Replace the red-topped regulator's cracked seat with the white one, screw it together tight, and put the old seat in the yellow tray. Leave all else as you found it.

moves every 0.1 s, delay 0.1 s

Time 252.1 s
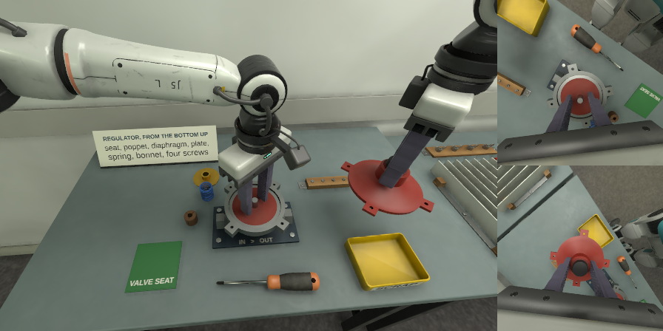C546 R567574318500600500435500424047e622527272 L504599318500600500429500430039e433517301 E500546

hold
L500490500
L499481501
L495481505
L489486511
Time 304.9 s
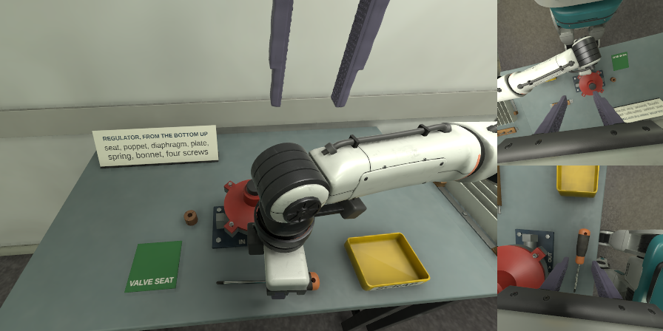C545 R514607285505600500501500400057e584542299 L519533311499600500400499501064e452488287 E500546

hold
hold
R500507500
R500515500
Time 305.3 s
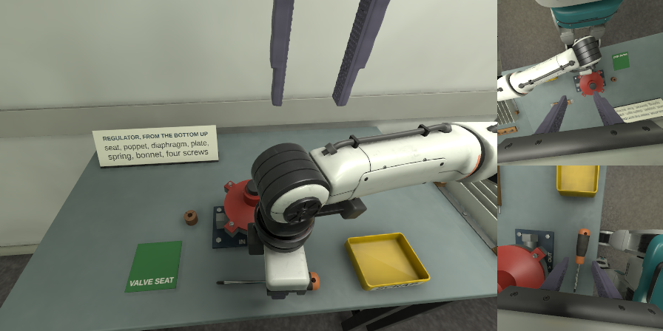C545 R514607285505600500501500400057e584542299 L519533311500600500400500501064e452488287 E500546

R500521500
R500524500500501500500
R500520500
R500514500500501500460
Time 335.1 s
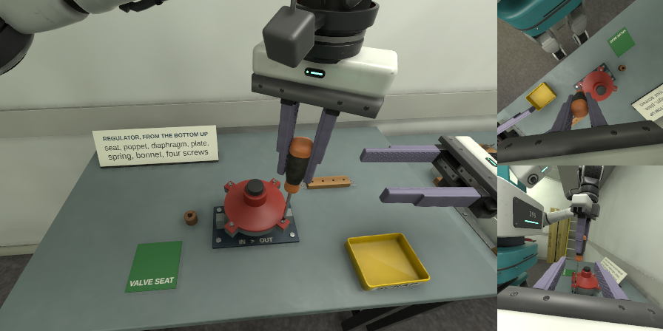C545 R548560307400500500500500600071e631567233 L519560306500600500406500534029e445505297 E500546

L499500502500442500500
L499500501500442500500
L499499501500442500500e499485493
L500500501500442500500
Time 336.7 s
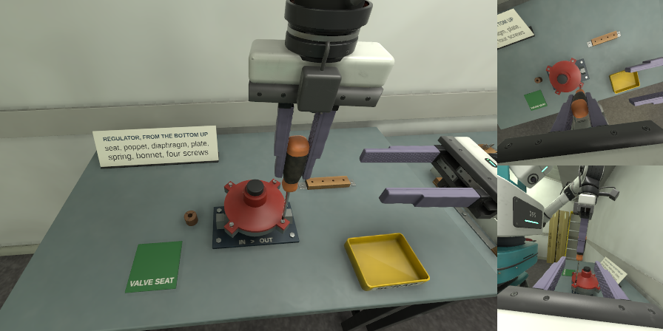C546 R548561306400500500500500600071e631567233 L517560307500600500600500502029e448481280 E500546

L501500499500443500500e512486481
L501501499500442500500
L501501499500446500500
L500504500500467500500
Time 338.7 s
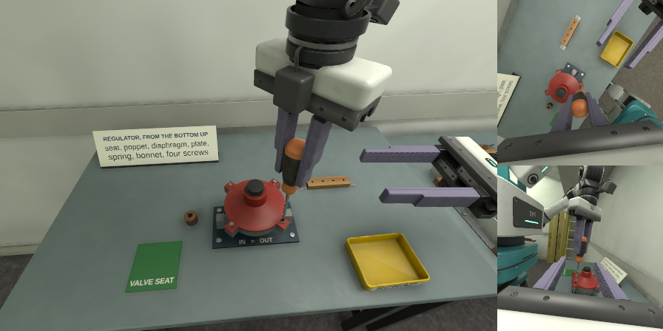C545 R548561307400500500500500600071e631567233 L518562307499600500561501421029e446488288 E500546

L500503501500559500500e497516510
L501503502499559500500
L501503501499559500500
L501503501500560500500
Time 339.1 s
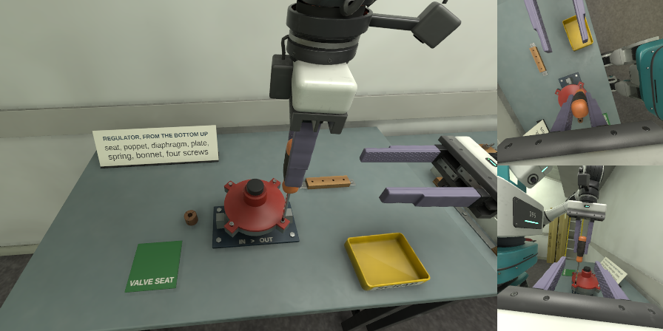C545 R548560307400500500500500600071e631567233 L518562307500600500478500402029e445495292 E500546

L500503500500560500500e498514508
L500503500500559500500
L500503500500559500500
L501503500499559500500
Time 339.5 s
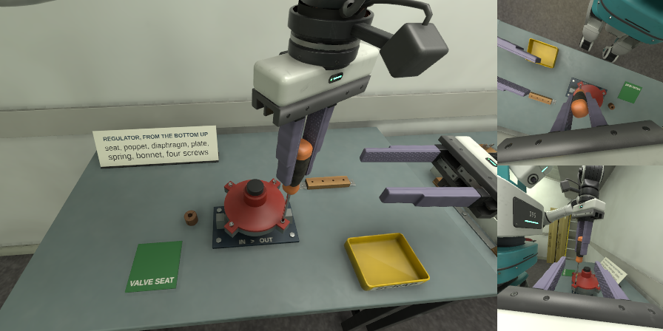C545 R548560307400500500500500600071e631567233 L518562307500600501410500456029e444501295 E500546

L500503500499559500500e500512505
L500502500500555500500
L500499500500535500500
L500495500500509500500
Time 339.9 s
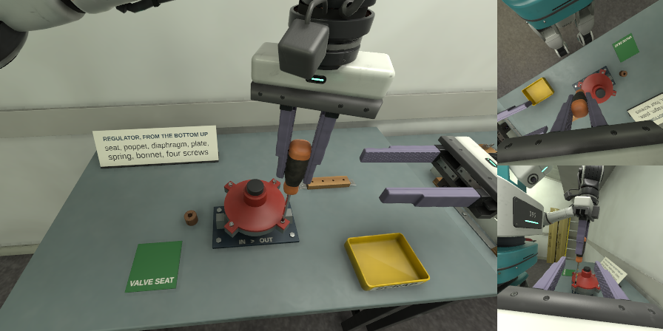C545 R548560307400500500500500600071e631567233 L518562307500600500408500539029e445506297 E500546

L500494501500478500500
L500497501500454500500
L500500501500444499500
L499500502500442500500e498486494
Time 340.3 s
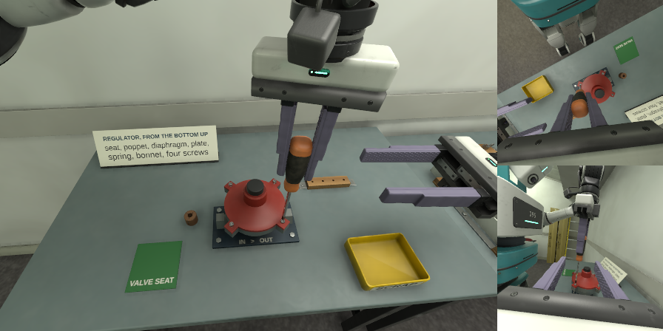C545 R548560307400500500500500600071e631567233 L519560307500600500401500514029e445504297 E500546

L499499501500442500500
L499499501500442500500
L499500501500442500500
L499500500500442499500e499486492
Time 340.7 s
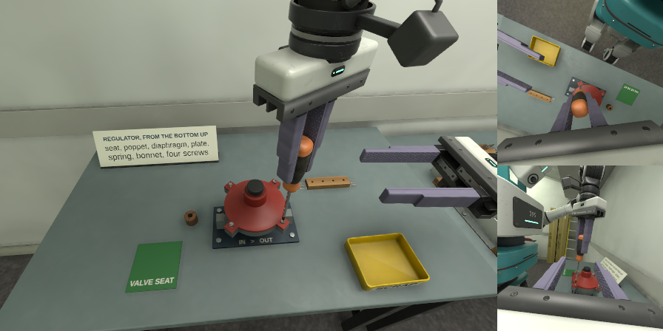C545 R548561307400500500500500600071e631567233 L518561307500600500426500433029e444499294 E500546

L499499500500443500500
L499499500500443500500
L499500500500442500500
L499500499500442500500e502482488
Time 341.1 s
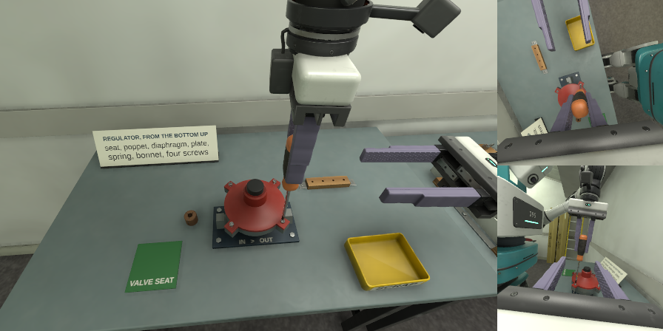C545 R548560306400500500500500600071e631567233 L518560307500600500504500400029e445493291 E500546

L499499499501442500500
L500499499501442500500
L500500499500442500500
L500500499499442500500
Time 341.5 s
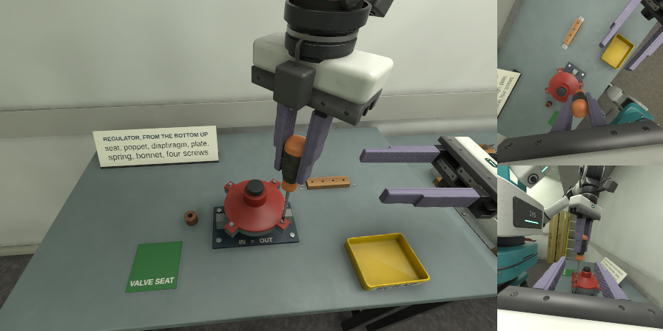C545 R548561307400500500500500600071e631567233 L517561307500600500586500449029e446484284 E500546

L500500499500442500500e508484483
L500500499500442500500
L501499498500442500500
L501499499500443500500
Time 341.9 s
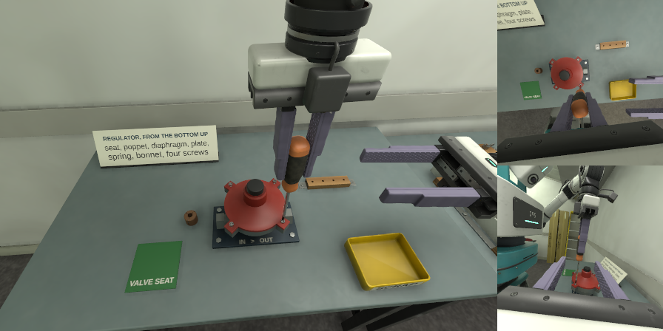C545 R548560306400500500500500600071e631567233 L517560307500600500597500524029e449479279 E500546

L500501499500443501500
L500502500500446501500e515488481
L501504500500466500500
L501506500
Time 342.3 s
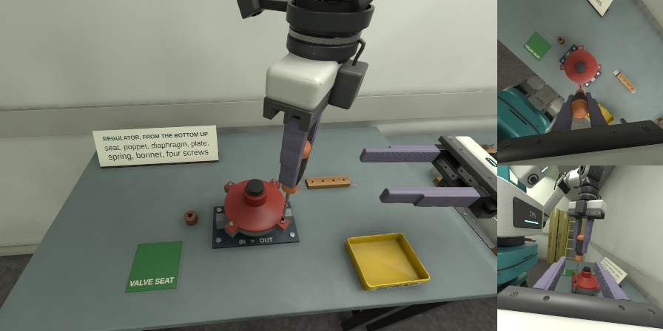C545 R548560307400500500500500600071e631567233 L518561306500600500539500592029e455473270 E500546

L500505500
hold
hold
L499504500500522500500
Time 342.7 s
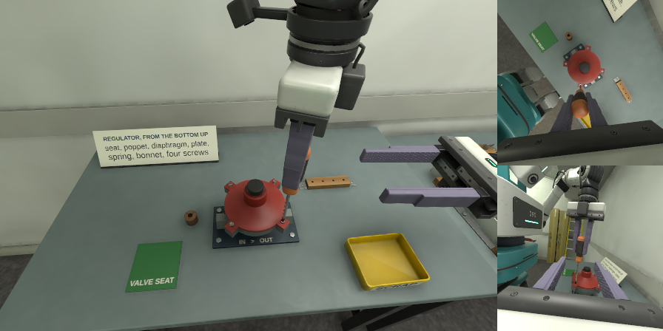C545 R548561307400500500500500600071e631567233 L518562306500600500536500593029e456473270 E500546

L499504500500544500500
L498505501500552500500
L499505501499553500500
L499505501499553500500
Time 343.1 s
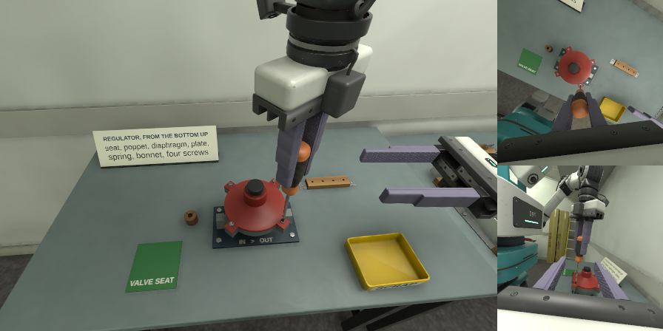C545 R548561307400500500500500600071e631567233 L518562306500600500583500556029e452476275 E500546

L499504501500553500500e490513515
L499504501500553500500e491513514
L499504501500553500500e492515515
L499504502499553500500e492516515
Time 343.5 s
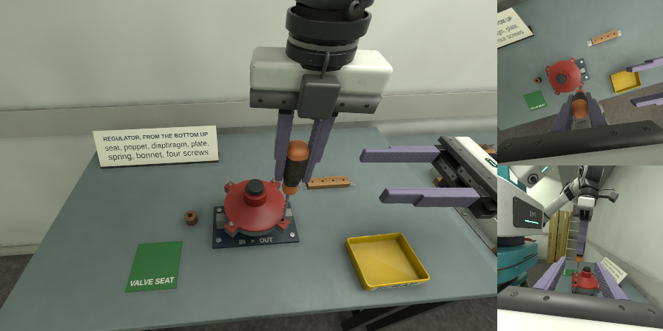C545 R548561307400500500500500600071e631567233 L518562307499600501598501481029e448482282 E500546

L499504502499553500500e494516514
L500504502500553500500
L500504501500553500500
L500504501500553500500
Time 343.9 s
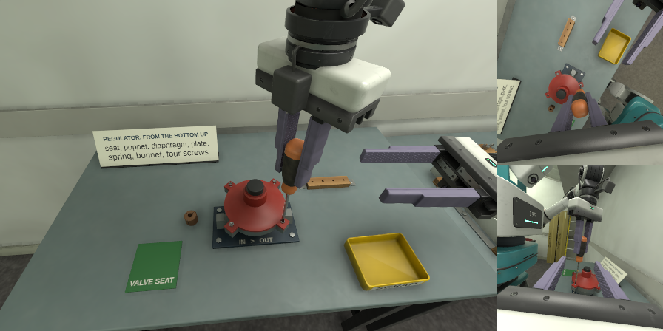C545 R548561307400500500500500600071e631567233 L518562307500600500557501418029e446488287 E500546

L500504501500554500500
L501504501500554500500e498515509
L501504501500551500500e499513508
L500504501500533500500e499509506
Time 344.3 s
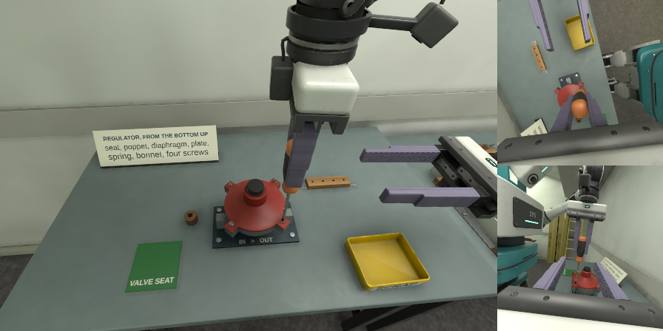C545 R548560307400500500500500600071e632567233 L518562307500600501484500401029e444494291 E500546

L500504501500514500500
hold
L500504501500504500500
hold
L499499501500500500500
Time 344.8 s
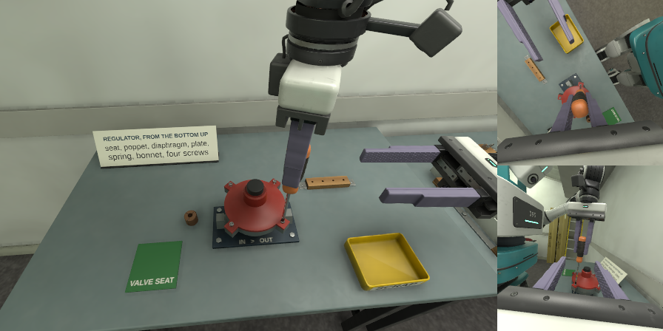C545 R548561307400500500500500600071e631567233 L518562307500600500467500406029e444496293 E500546

L499495500500495500500
L496492499500480500500
L493492496500466500500
L487494493500461500500
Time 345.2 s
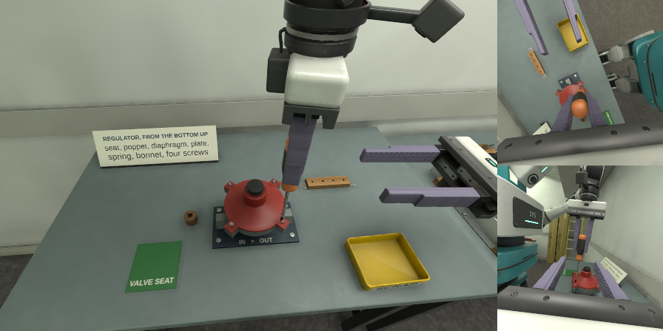C546 R548560306400500500500500600071e631567233 L517560307500600500488500401029e444494292 E500546

L482496491500460500500e484483488
L476497492500460500500e479482486
L471498495500460501500
L469498500500460500500
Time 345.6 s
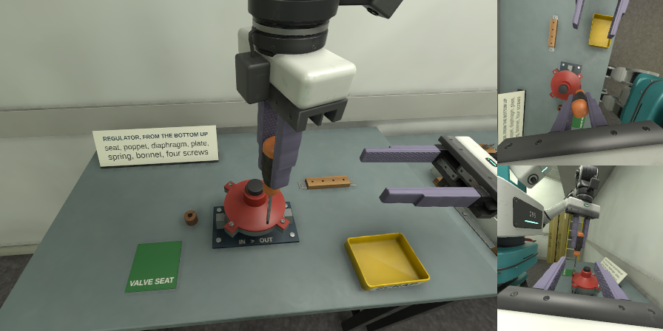C545 R548560307400500500500500600071e631567233 L506558303500600500553500415029e433486285 E500546

L468499506500460500500
L469499512499459500500
L473499518499460501500e486493489
L478499524500460501500e494493492
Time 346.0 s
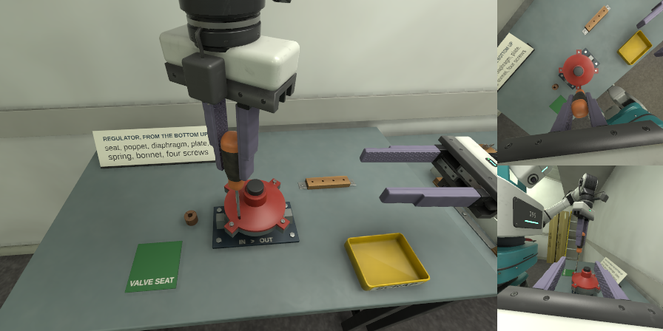C545 R548560307400500500500500600071e632567233 L494558307500600500589499455029e425483281 E500546

L483499528501460501500e499495495
L489500529500460500500e506497499
L495501529500460500500
L500501527501460501500
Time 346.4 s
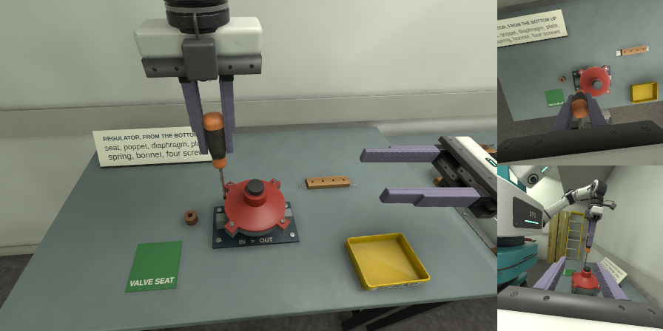C546 R548560306400500500500500600071e632567233 L488558321500600499597500523029e426481280 E500546

L504501524501460501500
L506502518501460500500
L506503513501460500500
L504502507500460500500
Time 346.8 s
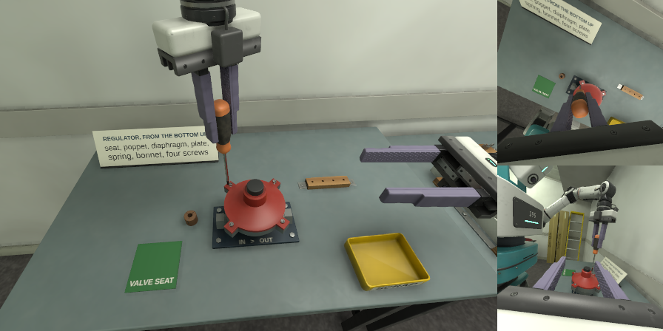C546 R548560306400500500500500600071e631567233 L490559328500600500572500569029e432481281 E500546

L503502502500463500500e505499500
L501503500500477500500
L500503500
L500505499
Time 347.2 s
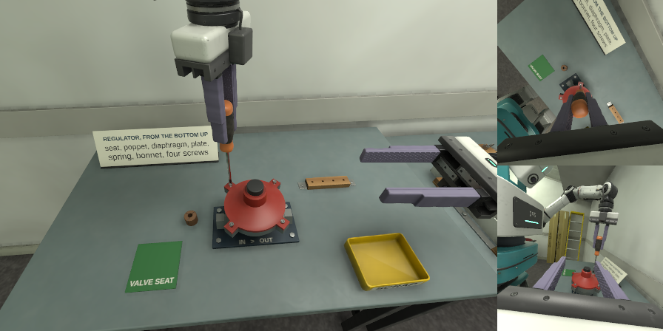C545 R548561307400500500500500600071e631567233 L490560330500600500536500593029e435480281 E500546

L500506499
L500504500
L500503500
hold
hold
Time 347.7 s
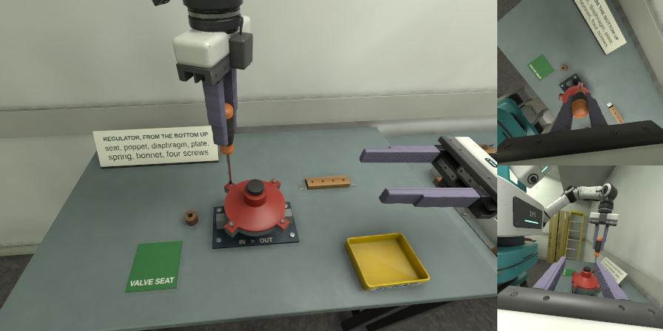C545 R548561307400500500500500600071e631567233 L491561330500600500536500593029e435481281 E500546

L500503500500524500500
L499503500500549500500
L499503501499558499500
L498503501499559499500
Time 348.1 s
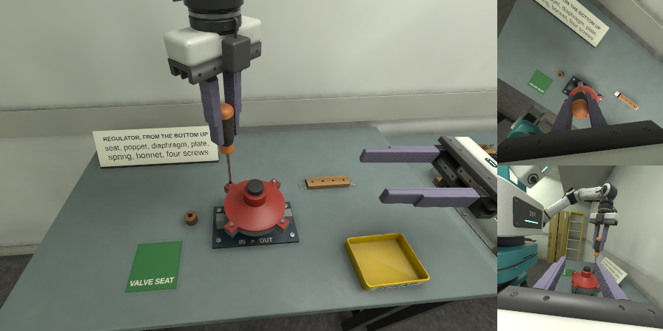C545 R548561307400500500500500600071e631567233 L490561330499600500581500559029e432485284 E500546

L499503501500559500500
L499503501500559500500e492513508
L499503501499559500500
L499503501499559500500
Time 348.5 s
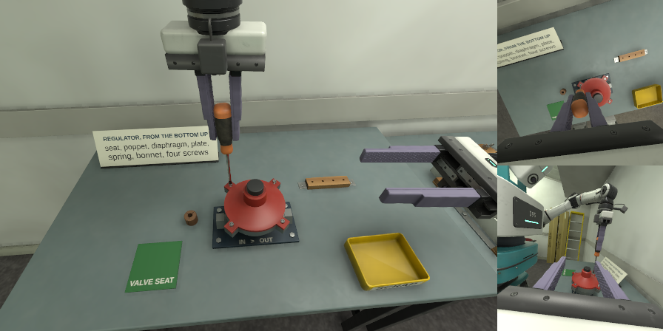C545 R548560307400500500500500600071e631567233 L490561330500600501599501485029e429489287 E500546

L500503501499559500500
L500503501500559500500e496512507
L500503501500558500500
L500503501499558500500
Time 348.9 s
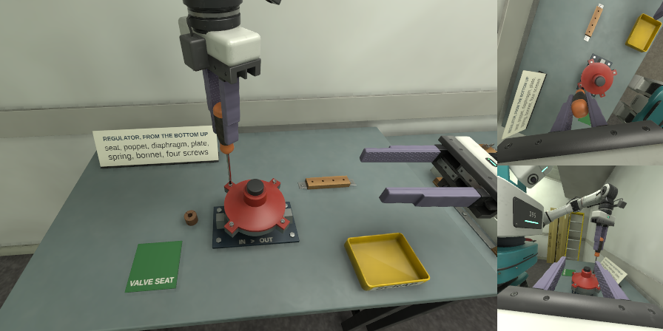C545 R548560307400500500500500600071e631567233 L490561330500600501552501414029e427494290 E500546

L500503501499559500500
L500503501500559500500e497511506
L500503500500559500500
L500503500500559500500
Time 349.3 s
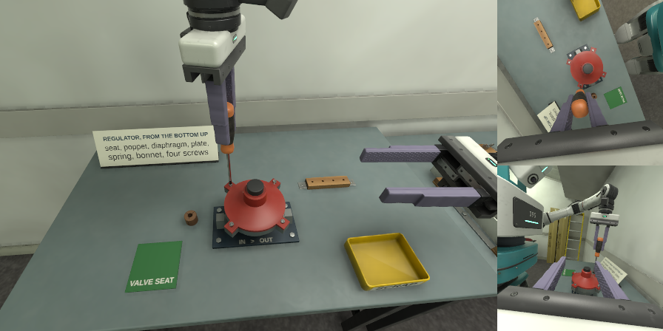C545 R548561307400500500500500600071e631567233 L491561331500600500457500410029e425501294 E500546

L501503500500559500500
L501503500500559500500e500509504
L500503500500559500500
L500503500500559500500
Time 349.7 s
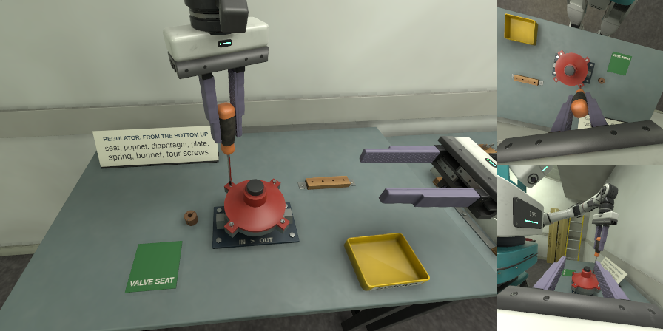C545 R548561307400500500500500600071e631567233 L491561330500600500406500466029e425504295 E500546

L500503500500559500500
L500502500500555500500
L500499500500534500500
L500495500500508500500
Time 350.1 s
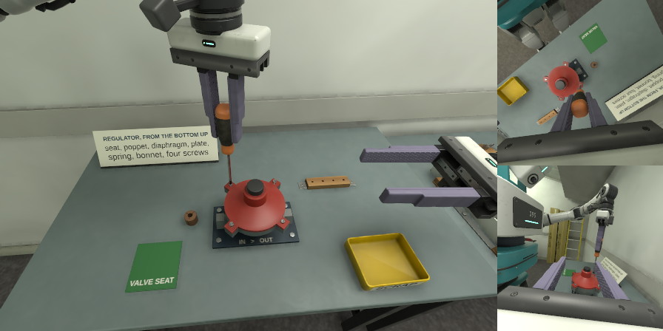C545 R548560307400500500500500600071e631567233 L491561330500600500410500544029e425508297 E500546

L500494501500478500500e501491497
L500497501500455500500e501489496
L500499501500445500500
L500500501500442500500
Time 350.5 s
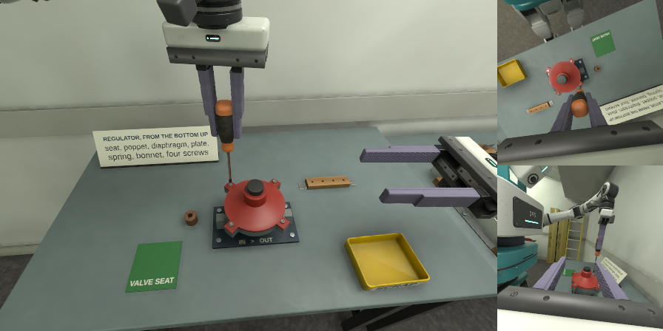C545 R548561307400500500500500600071e631567233 L491560330500600500400500504029e426506296 E500546

L500499501500442500500
L499500501500442500500e500489495
L498500501500442500500
L499500500501442500500
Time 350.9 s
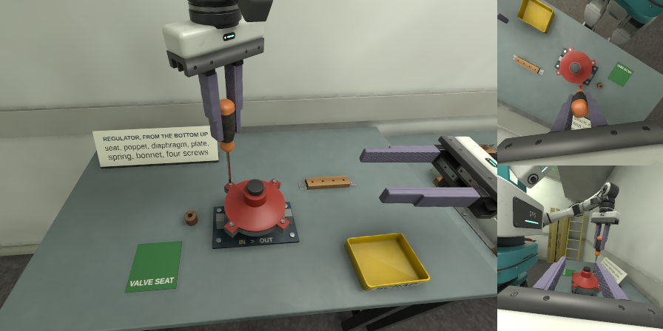C546 R548561306400500500500500600071e631567233 L491560331500600500434500425029e426502294 E500546

L499500500501442500500
L499499500500442500500e501488493
L499499499500442500500
L500500499500442500500
